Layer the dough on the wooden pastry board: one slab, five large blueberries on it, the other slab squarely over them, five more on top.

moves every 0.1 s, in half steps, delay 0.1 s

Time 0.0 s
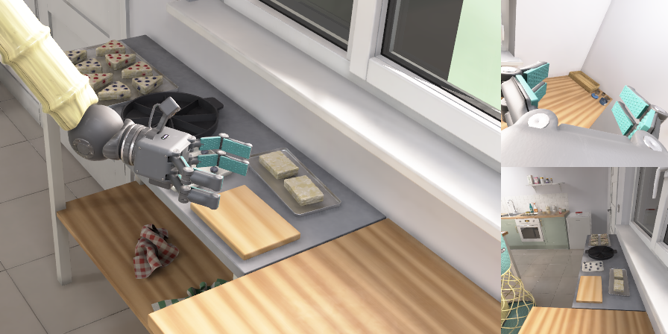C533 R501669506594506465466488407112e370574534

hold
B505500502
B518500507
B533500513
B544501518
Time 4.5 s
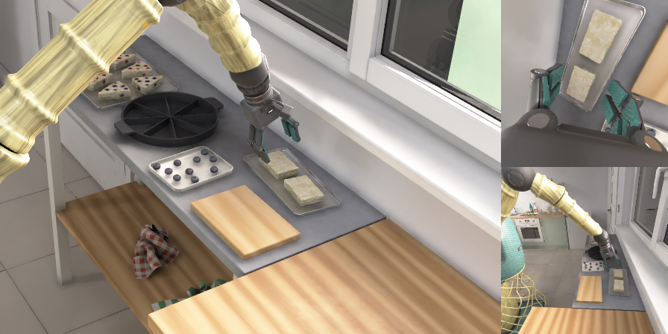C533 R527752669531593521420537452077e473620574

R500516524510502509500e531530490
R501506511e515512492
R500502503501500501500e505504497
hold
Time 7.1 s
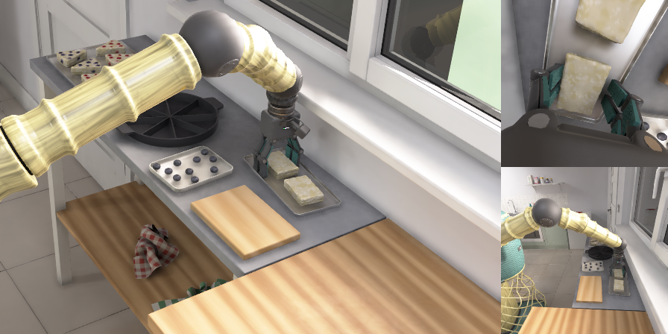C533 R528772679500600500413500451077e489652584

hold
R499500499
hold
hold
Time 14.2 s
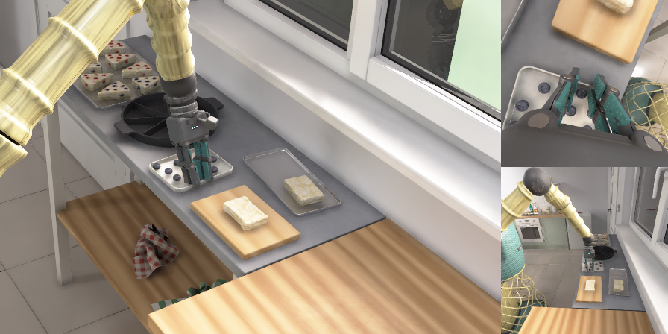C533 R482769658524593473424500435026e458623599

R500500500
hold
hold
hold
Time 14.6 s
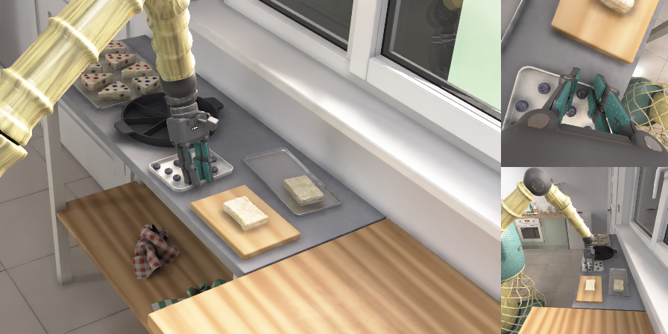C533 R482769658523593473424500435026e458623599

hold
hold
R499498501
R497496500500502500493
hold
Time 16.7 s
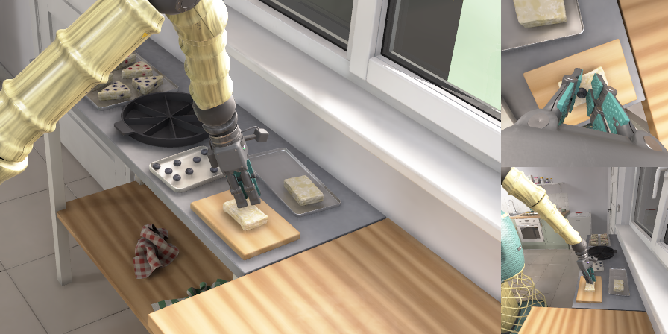C533 R511759623535594500500500400019e474611551

R503506497
hold
hold
hold
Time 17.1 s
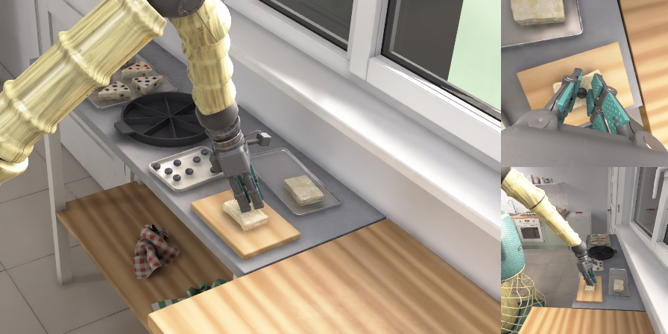C533 R512759622535594500501499400019e475612551

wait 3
R497498500
hold
hold
R499500501
hold
hold
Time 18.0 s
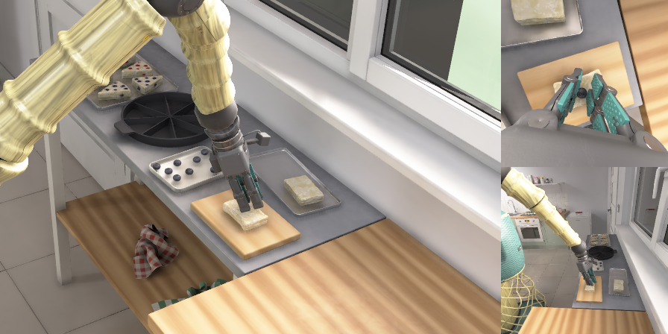C533 R512759623535594500501499400019e474611551

hold
R500500500500500500506
hold
hold
hold
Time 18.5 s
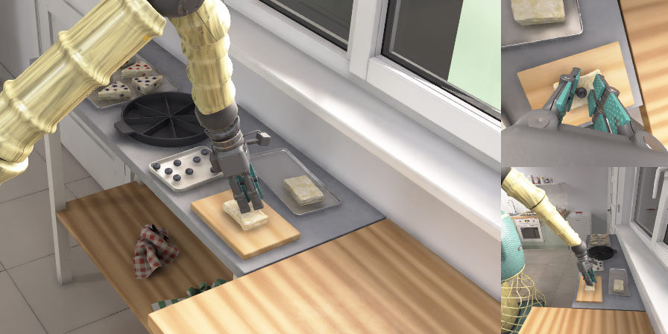C533 R512760622535594500501499400025e475611551

R499490501
R499478501
R494472516500496500500
R486474543501488499500
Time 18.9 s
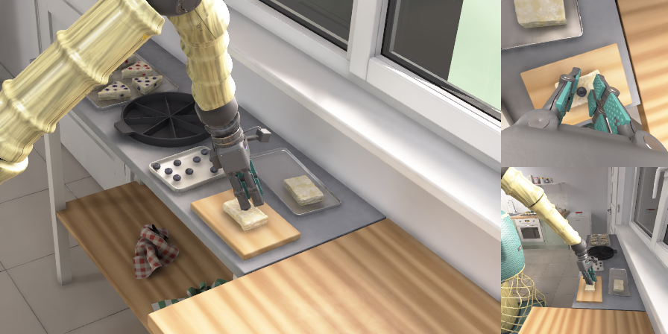C533 R511755625535594501503500400025e473610549

R477484574501480499500
R469494598501472499500e498514547
R465500608501470499500e502520555
R464500613501468499500e499522561
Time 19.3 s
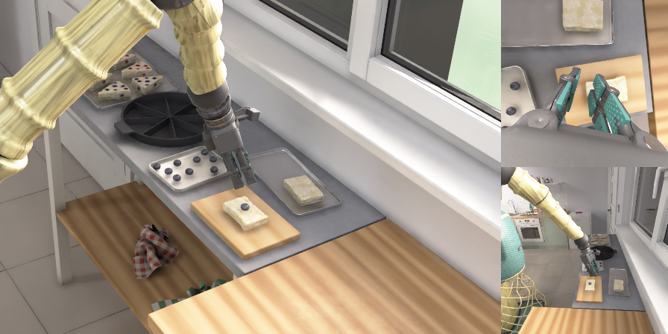C533 R504754646536593508524500403025e472612559

R463500614501468499500e499524561
R463500614501468499500e498526560
R464506613503468497500e499530561
R465516611503468497500
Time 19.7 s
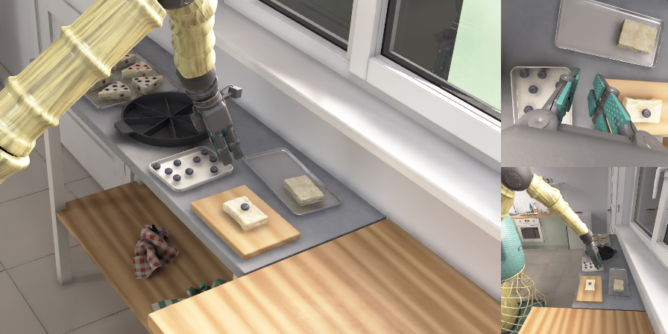C533 R497754668534593516543499410025e472618573

R470528597503472500500
R477538574503478500500
R486534543501486499500
R494522519
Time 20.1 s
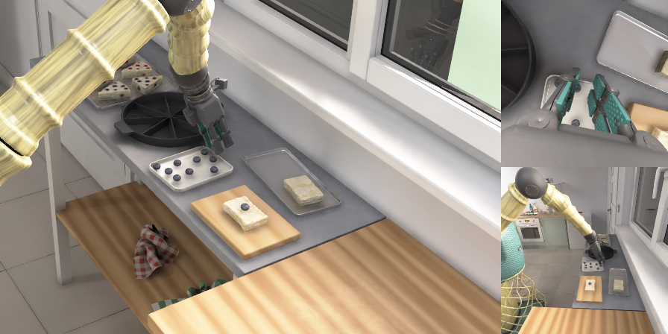C533 R492762685532592522558499419025e472626585

R499510504
R500504497503500500500
hold
hold
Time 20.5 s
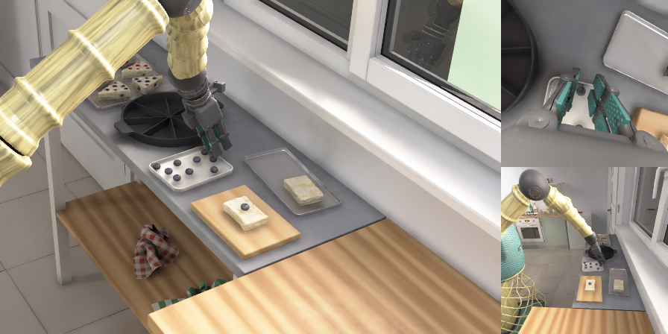C533 R492763685532592523558500419025e471626586

hold
R500506500
R501514499e507512504
R501522499
R500524500
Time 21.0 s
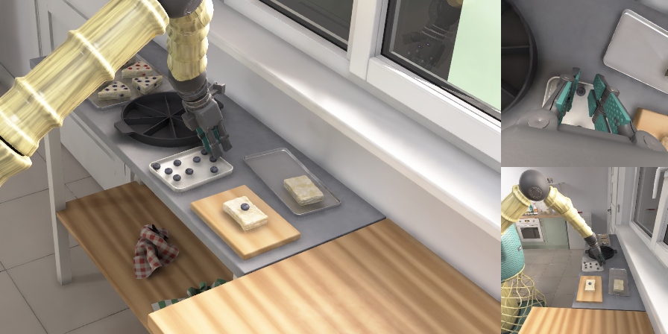C533 R492765685532592523558500419025e472628587

R499518501
R500508500500500500494
hold
hold
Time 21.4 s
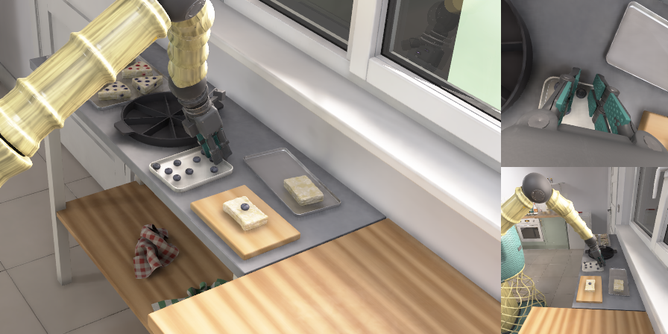C533 R492768685532592523558500419022e472629589

hold
R497498500
R499484499
R502466489
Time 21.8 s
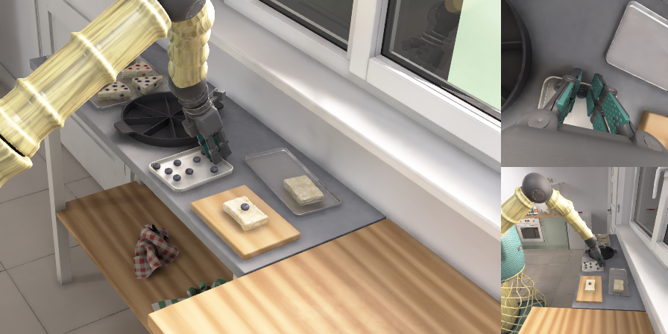C533 R492767685532592523558500419019e472629588

R510444458499506501500
R518432425499510501500e505450419
R522448400499512501500e509452409
R524472385499516501500e509460412
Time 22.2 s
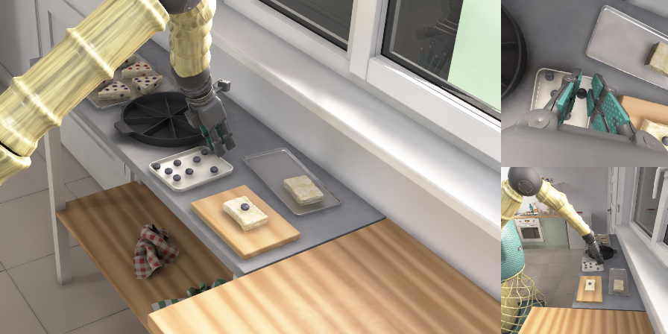C533 R495755670532592521553500415019e473619572

R527490382497516503500e508468416
R527498382497516503500e507474417
R527500379497516503500e507478417
R526500384497516503500e507482420
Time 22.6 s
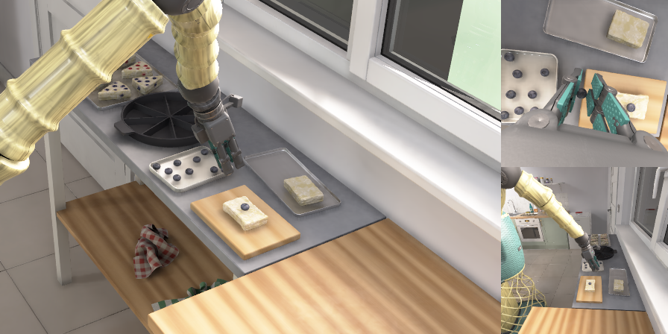C533 R502753641532593516541501409019e475612554

R521508404497514500500e506490436
R515518425497510500500e508498458
R509524460497506500500
R503526487
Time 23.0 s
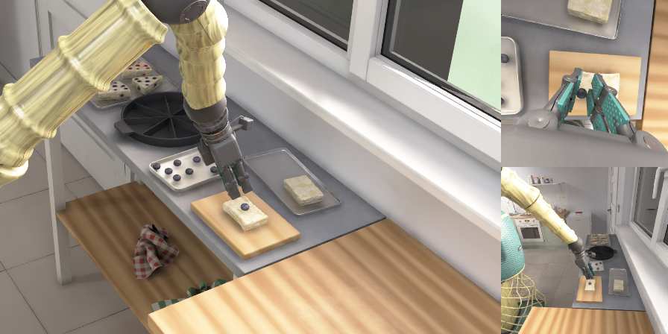C533 R505757628533593513536501407019e476611544

R500520497
R499510499
R499502499
R500500500
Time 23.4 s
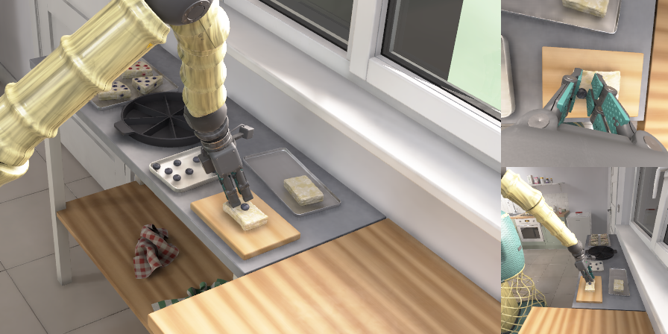C533 R505760627533594512535500406019e477612546

hold
hold
hold
hold
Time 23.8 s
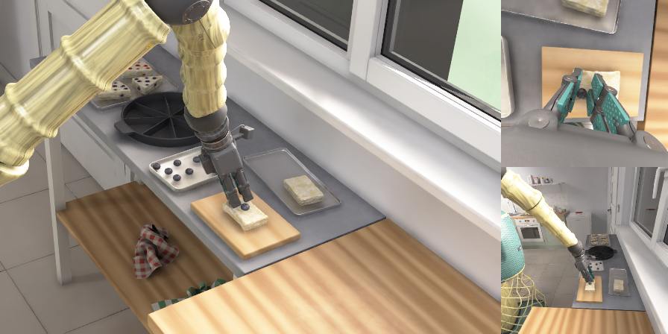C533 R505760628533594512535500406019e477612546

R499500501500500500506
hold
hold
hold
R500492500
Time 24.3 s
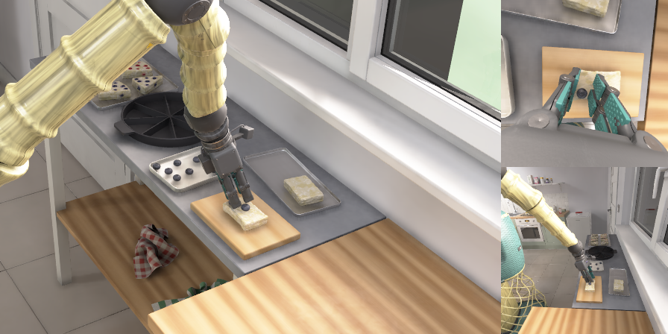C533 R505760628533594512535500406026e477612546

R500480500
R495472512500498500500
R484474534500492500500
R475482561500484500500e497504521
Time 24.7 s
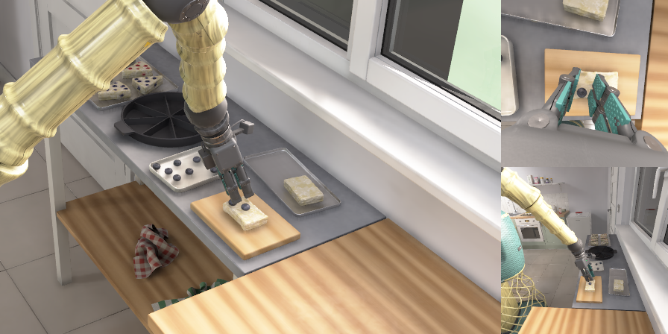C533 R504755629533594513537500407026e475610546

R465492587501476499500e500512543
R459498600501472499500e499516561
R455498607501472499500e498516565
R454500606503472500500e498520565
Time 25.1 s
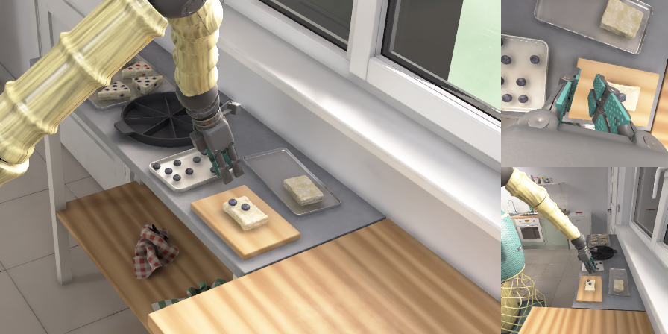C533 R496754649531593519553499415026e474614558

R455502605503472500500e498524562
R458506604503472500500e498530565
R456518603503472500500e498536568
R461528591504476498500e501538565
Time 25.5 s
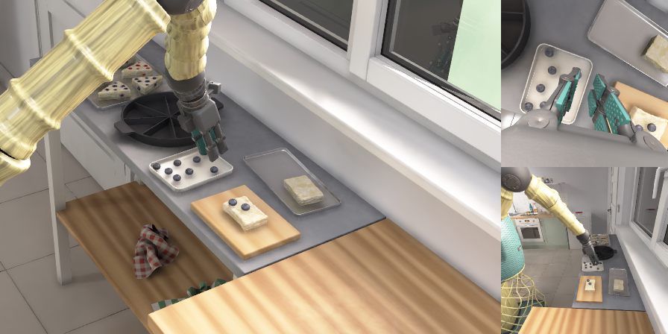C533 R487755672527593525569500428026e474620573

R473536567503482497500
R484534539501488499500
R491522516
R497510503
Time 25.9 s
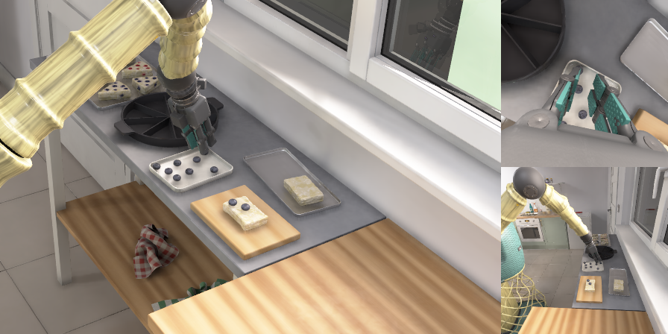C533 R482762685524593529577499437026e473626582

hold
hold
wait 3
R501500499
hold
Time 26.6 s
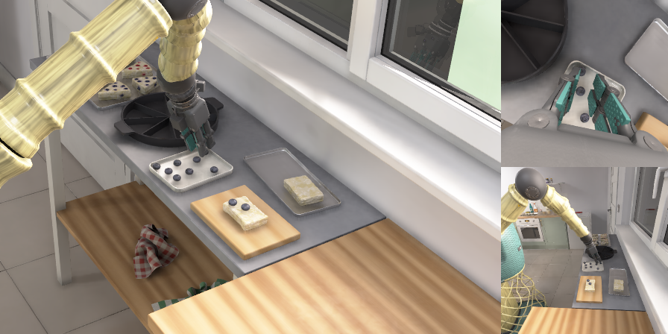C533 R482762685524592529577500437026e473626582

hold
hold
R500506500
R500514500
R500522500
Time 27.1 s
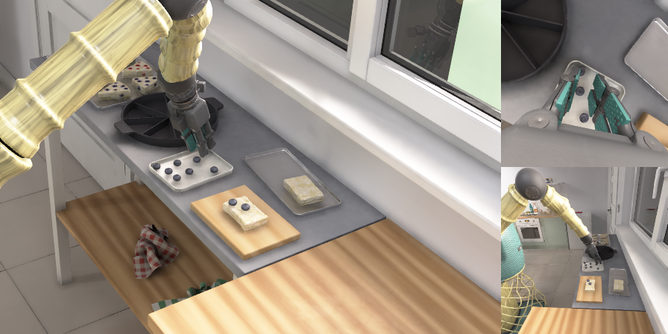C533 R482764684524592529577500437026e473626583

R500524500501500501500
R500518500
R500510500500500500493
hold
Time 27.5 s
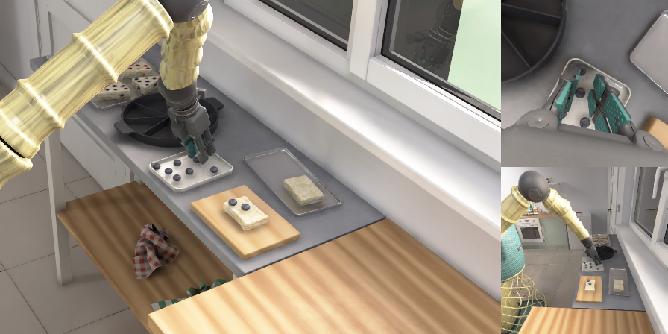C533 R482768684524592530577501437026e474628585

hold
hold
R500496500
R500484497e505496486
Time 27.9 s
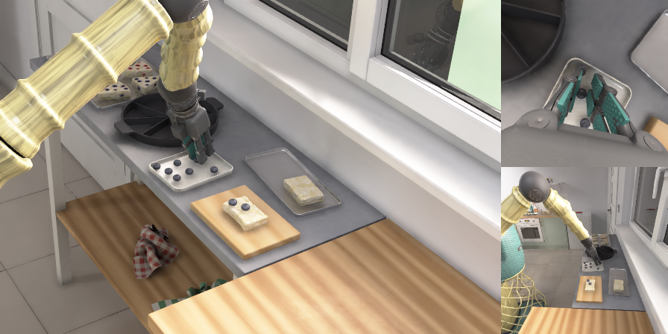C533 R482768684524592530577500437019e474628585

R504466490
R519444458
R534432426
R544448403499500501500e529470386
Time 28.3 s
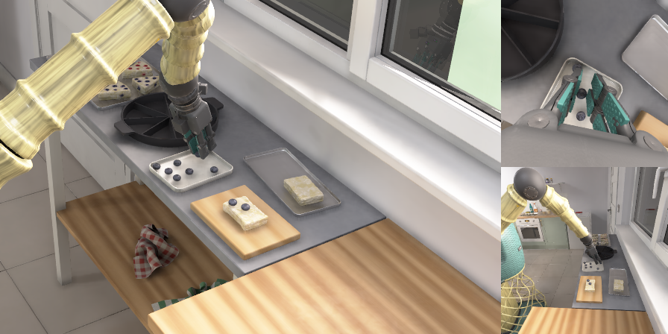C533 R485759678524592530577500437019e475621572

R549474391e533484385
R553494386e529492389
R550498387496500502500e525496391
R549500385e523502390
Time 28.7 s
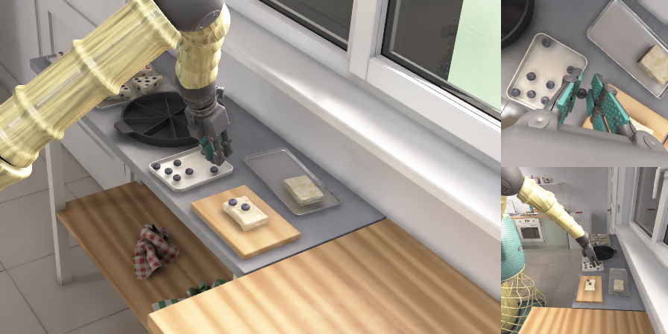C533 R496754655523593529577501437019e482619547

R549500385e519506386
R551502385e515510384
R550502389497500500500e510512386
R541506406e509516406
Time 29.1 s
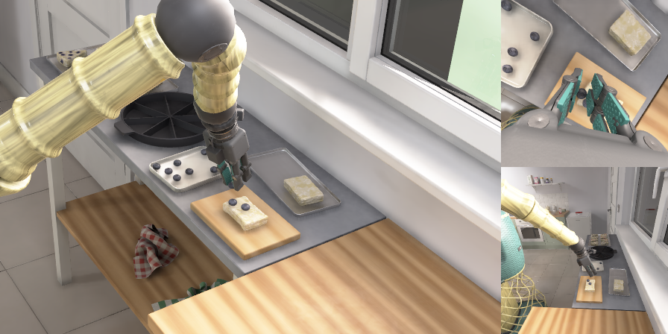C533 R507754630522593529578501437019e486621521

R531514429497502500500
R517524459
R505526486497500500500
R500520497
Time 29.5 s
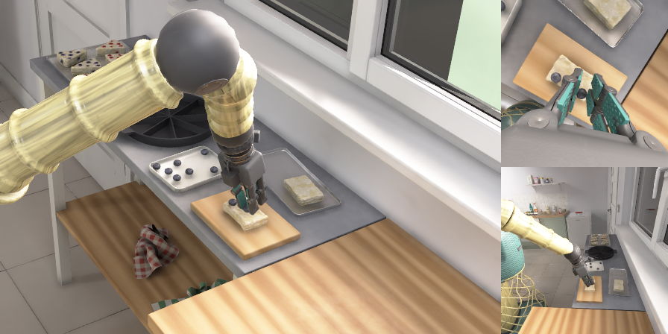C533 R512758617522594528577501437019e487624513

R500510500
hold
hold
hold
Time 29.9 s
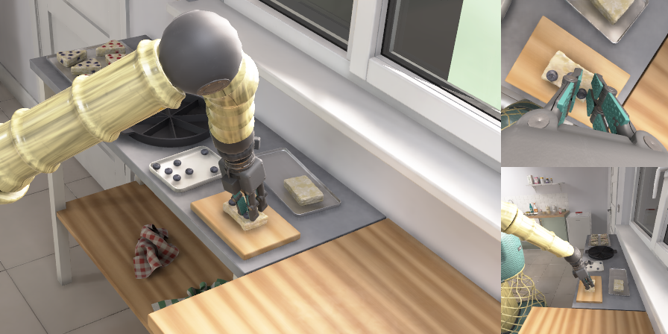C533 R512760616522594527577500437019e487624514

hold
hold
R499500501
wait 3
R497500500500500500506
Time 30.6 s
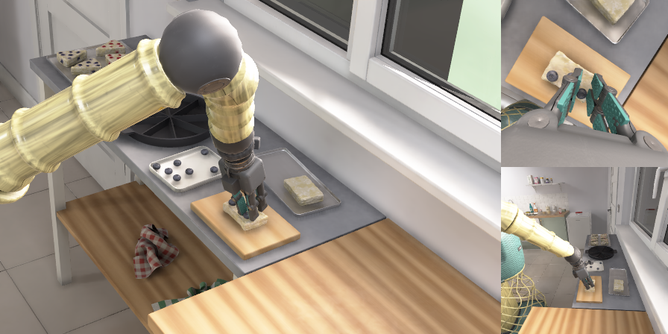C533 R512760617522594527577500437019e487624515

hold
hold
R500498500
R500490500
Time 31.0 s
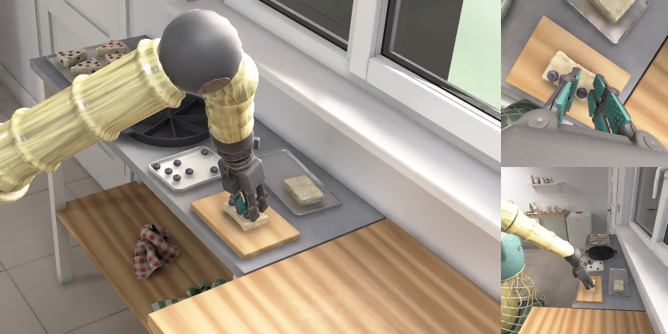C533 R512760617522594527577500437025e487624515

R499478501
R490472515e493492496
R475474537
R460482563500500500500
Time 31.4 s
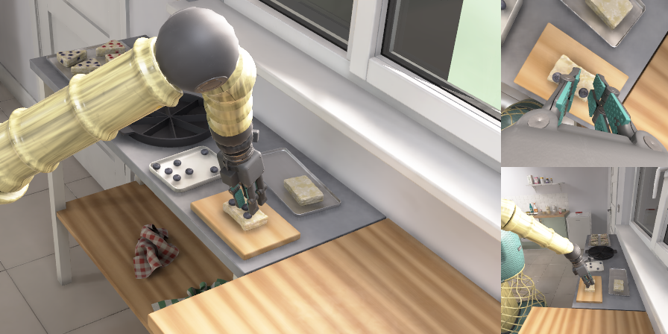C533 R510755620522594527577500437025e486622516

R447492587e491480588
R438498597e489484603
R436500599501500499500e483486606
R436498599e479490605
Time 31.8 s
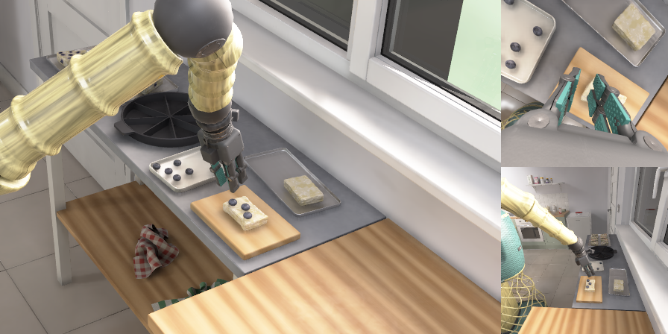C533 R497754640523594527577500436025e483618538

R436498599503500500500e478494600
R438506597e476498602
R439518596e475506606
R447528584e479514596
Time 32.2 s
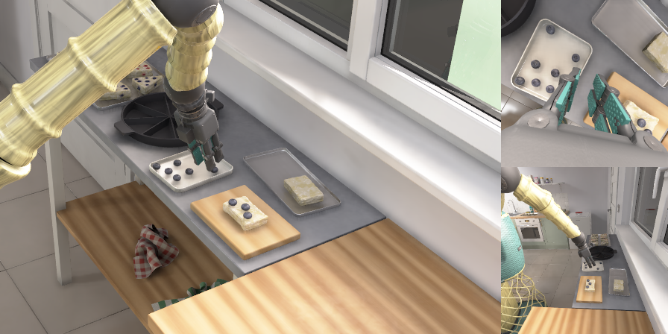C533 R484755661523593527577500436025e477618561

R460536563e483520579
R477534535e490518553
R491522513
R499508501
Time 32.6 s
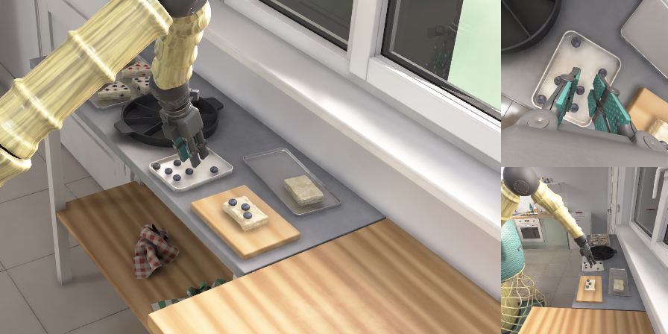C533 R478762671523593528577500436025e474621574

hold
hold
hold
R500508500
R500514500
